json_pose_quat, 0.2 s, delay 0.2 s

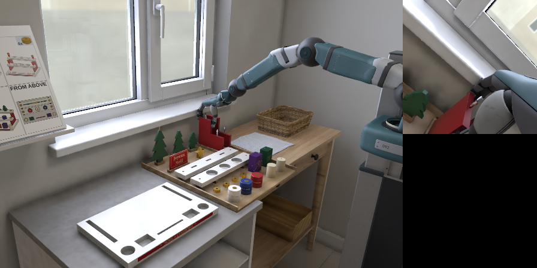R 19 -794 938, -2 -20 -98, -7 -98 20, 66, tips 15 6 124, 21 89 126, 4 85 125. Base. Camera 1198 167 1439, -72 -60 -35, -65 76 3
{"arm": {"position": [0.019, -0.794, 0.938], "rotation": [0.102, 0.994, -0.034, -0.004], "gripper": 0.066, "thumb": [0.015, 0.006, 0.124], "index": [0.021, 0.089, 0.126], "middle": [0.004, 0.085, 0.125]}, "base": [0.000, 0.000, 0.000]}

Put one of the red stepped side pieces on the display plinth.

{"arm": {"position": [0.021, -0.793, 0.938], "rotation": [0.090, 0.995, -0.034, -0.001], "gripper": 0.050, "thumb": [0.016, 0.017, 0.124], "index": [0.021, 0.082, 0.126], "middle": [0.004, 0.084, 0.125]}}
